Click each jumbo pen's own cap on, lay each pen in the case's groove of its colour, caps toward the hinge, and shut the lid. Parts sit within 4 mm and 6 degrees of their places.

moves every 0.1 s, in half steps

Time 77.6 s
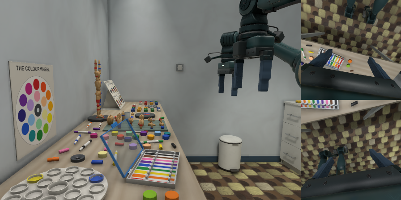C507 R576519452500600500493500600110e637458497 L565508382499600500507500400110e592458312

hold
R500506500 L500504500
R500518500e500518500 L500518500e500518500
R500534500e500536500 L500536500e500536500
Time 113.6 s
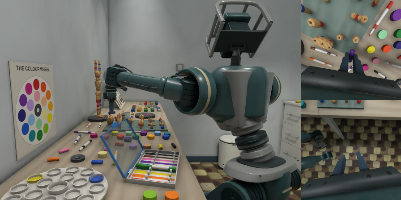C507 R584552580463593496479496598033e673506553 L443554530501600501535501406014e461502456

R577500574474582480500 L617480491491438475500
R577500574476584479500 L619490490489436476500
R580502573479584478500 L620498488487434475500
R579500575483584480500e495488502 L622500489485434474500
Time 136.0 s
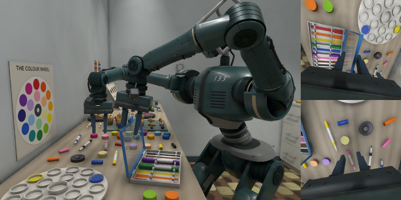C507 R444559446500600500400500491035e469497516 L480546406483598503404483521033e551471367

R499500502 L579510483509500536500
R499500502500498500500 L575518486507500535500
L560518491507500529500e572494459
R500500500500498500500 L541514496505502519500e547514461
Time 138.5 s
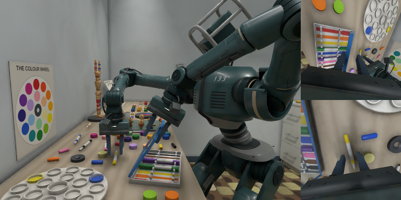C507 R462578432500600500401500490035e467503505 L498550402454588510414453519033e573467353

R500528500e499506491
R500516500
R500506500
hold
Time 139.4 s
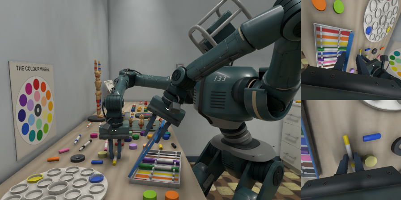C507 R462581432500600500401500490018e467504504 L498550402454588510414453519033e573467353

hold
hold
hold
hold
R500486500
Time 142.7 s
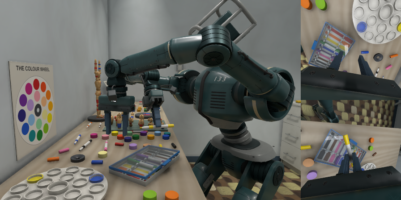C507 R503548427513587452522450416011e469502523 L468549410499600501402499521048e537481378

L460518507
L472512504498500499500
L482508501498500499500
L491504501
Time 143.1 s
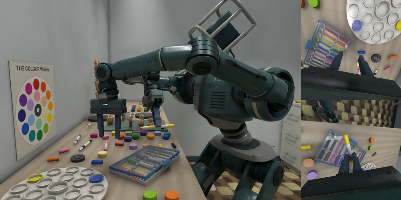C507 R503548427513587452522450416011e469502523 L462552410500600500402500521048e532487384

L496502498500500500503
hold
hold
hold
hold
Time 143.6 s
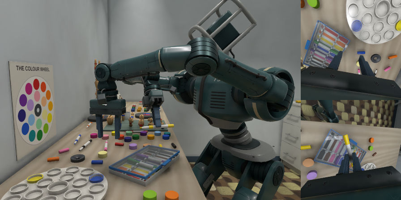C507 R503548427513587452522450416011e469502523 L462552410500600500402500522051e532487384

R491484507 L500486500
R479464515 L499470502
R463436526 L504450506500498500497
R447420538 L515438515502498501490
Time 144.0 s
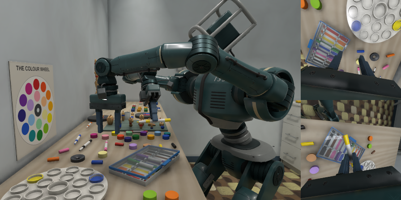C507 R499541430513587451522450416011e470500528 L463546411500600500402500521050e533485385

R431424551 L533432536504494502500
R418444561e524500567 L554440557504492500494
R408470570e527510570 L571454578507490499500
R404488572 L584468590510488498500
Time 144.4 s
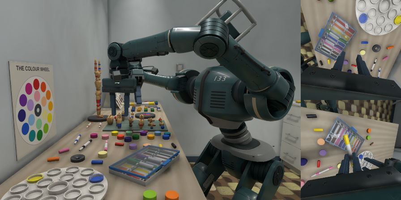C507 R482528442513586451522450416011e475500542 L473534422499600503401499516035e539474384

R417500563 L591484597512486498500
R440500544 L591498599512486498500e531458509
R467500523 L584524590510488498500
L573552579508490497500
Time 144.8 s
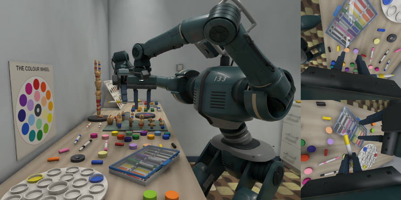C507 R469528453513586451522450416011e478504549 L492534442499599511400498506035e545465385

R496502500 L562582565508492497500
L553604555507492499500
L546612550505492498500
L543604547505494498500
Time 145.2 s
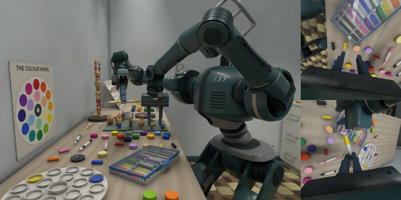C507 R468528453513587452522450416011e478504549 L503554455500599515400500500035e541467391

L533580536504496500500
L521550522
L509524508502498501500
L503508503
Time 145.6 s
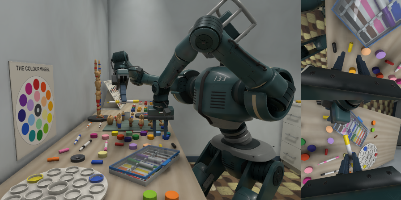C507 R468528453513587452522450416011e478504549 L508566460500599517400500498035e538470397

L500500500
hold
L500502500
L499510502504500500500
L501522503509500499500
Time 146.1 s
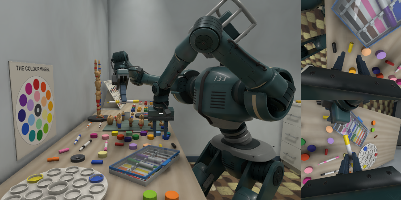C507 R468528453513587452522450416011e478504549 L508567461499598519400500498035e537470396

L503536503513500499500
L504546506517500501500
L504548506514500502500
L503540503511500500500
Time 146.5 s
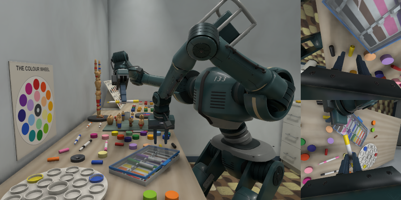C507 R468528453513587452522450416011e478504549 L509576462499596529400500498035e534476393

L501526503
L500514500
L500506500
hold
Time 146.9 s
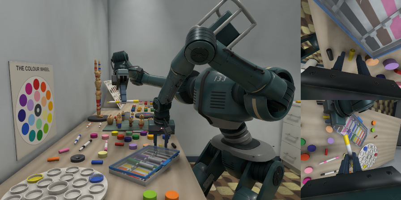C507 R468528453513587452522450416011e478504549 L509580462500595531400500498035e533479393

hold
L500500500500500500465
hold
hold
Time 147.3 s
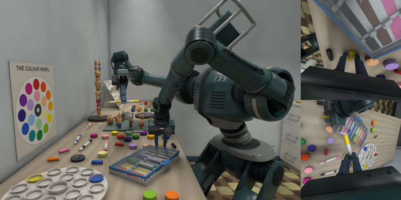C507 R468528453513587452522450416011e478504549 L509580462500595531400500498025e533479393

hold
hold
hold
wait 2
R505500489504510491500 L500486500
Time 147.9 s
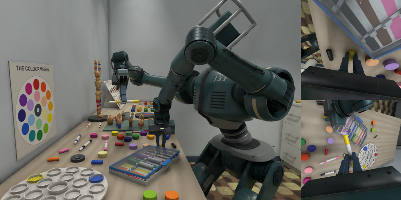C507 R468528453513587452522450416011e478504549 L509580462500595531400500498014e533479393

R511500474509522480500 L498470499
R520500452517540466500 L499448493500502504500
R525500437524554454500e471472429 L498436484503504508500
R529500426529564447500e472466417 L496432468504506517500
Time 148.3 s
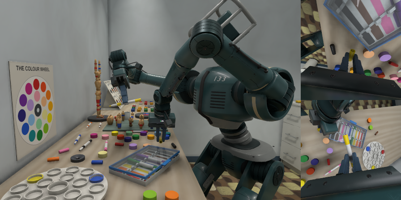C507 R472529444521588457487459410011e473501538 L509570460497595532400497499014e537473389

R531498422533568447500e477468410 L494440452507510525500e552462439
R531500422538570446500e481472405 L492448442508514532500e562466431
R530500419541570448500 L491452433507516535500e569470429
R532502420545570450500 L492452431506516537500e576470434
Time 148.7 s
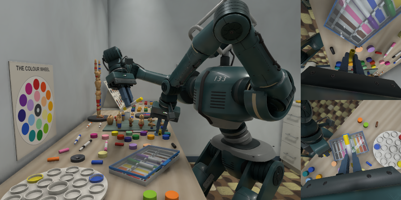C507 R479529427537587466435498424011e470494518 L507558448480591537403475508014e550465376

R532506420548570453500 L492452431506514537500e579478436
R532518420551568456500 L492452431504514536500
R531534422553566457500 L491454433502514538500
R532550424554562460500 L491460440500512535500
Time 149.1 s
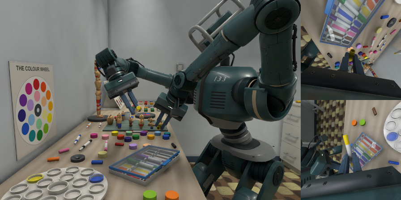C507 R486532409551582476415545472011e471493496 L506548434460581543416449517014e568462362

R531558431552558463500e511540411 L489470450501510529500
R532556450541544474500e508546436 L484488465500506520500
R532548470529530482500e502546464 L481504477502504512500e505520478
R524532490515516491500e498530488 L484510491e492522483
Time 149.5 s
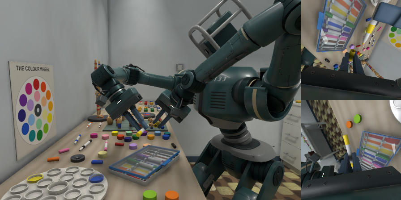C507 R493544398561577483425564517011e472501482 L503545426450573546426436521014e575465355

R515520500 L489510495499500502500e489518489
R509510504 L494506500
hold
R499500502 L500500500
